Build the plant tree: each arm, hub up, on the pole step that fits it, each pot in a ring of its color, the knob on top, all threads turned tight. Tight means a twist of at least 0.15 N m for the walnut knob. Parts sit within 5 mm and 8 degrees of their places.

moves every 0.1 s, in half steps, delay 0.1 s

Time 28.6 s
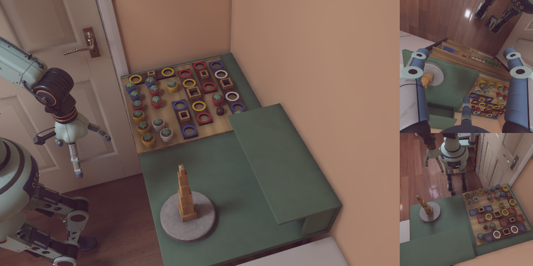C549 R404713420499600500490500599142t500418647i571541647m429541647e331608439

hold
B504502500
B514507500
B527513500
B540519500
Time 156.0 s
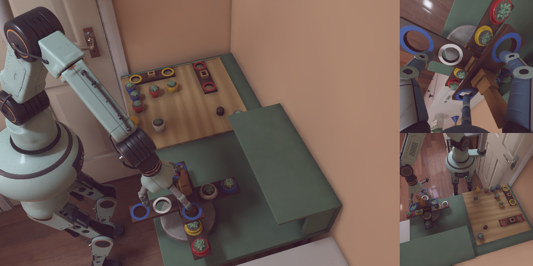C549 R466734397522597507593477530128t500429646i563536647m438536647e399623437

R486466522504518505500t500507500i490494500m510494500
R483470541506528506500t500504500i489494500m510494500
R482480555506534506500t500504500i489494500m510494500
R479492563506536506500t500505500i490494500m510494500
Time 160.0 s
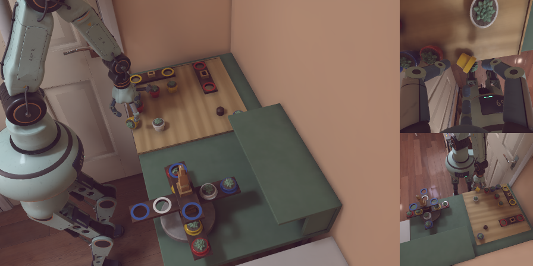C549 R421759502500600500459500409067t500458646i536521646m464521646e392618481

R502524501
R502534501
R502536501
R500532500
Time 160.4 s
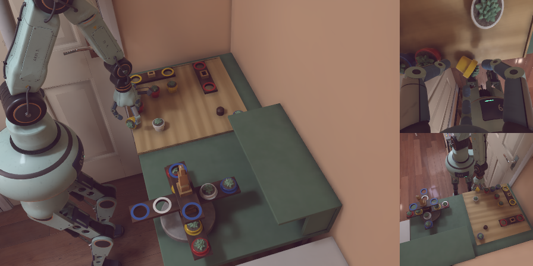C549 R422766503500600500460500409067t500458646i536521646m464521646e398622485

R500526500t500505500i496498500m504498500
R500522500
R500518500t500505500m504498500
R500510500t500505500i496498500m504498500
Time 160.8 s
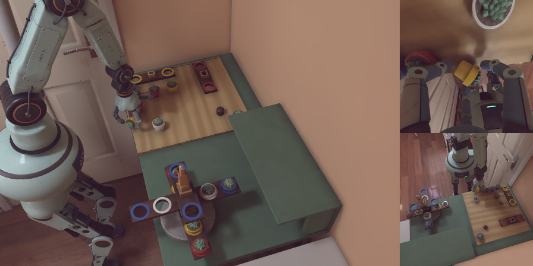C549 R422771503500600500460500409060t500462647i533519646m467519646e401624487

Rt500505500i496498500m504497500
Rt500505500m504497500
Rt500505500i501500500m501499500
Rt500505500m500501500
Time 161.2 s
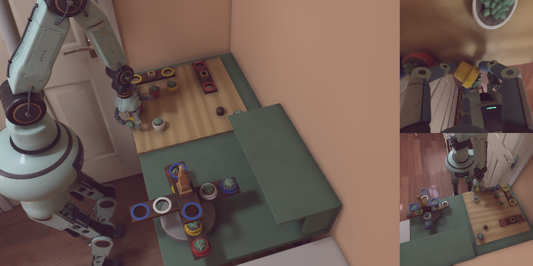C549 R422771503500600500460500409052t500468647i530518646m470517647e402625487

Rt500505500
Rt500505500
Rt500505500
Rt500502499i498499499m503498499
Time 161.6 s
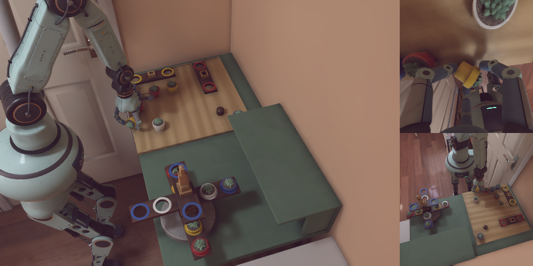C549 R422771503500600500460500409049t500474647i532518646m469518647e402625487

Rt500505498i491495498m509494497
Rt500509496i485492496m515491495
Rt500511495i484491495m516491494
hold
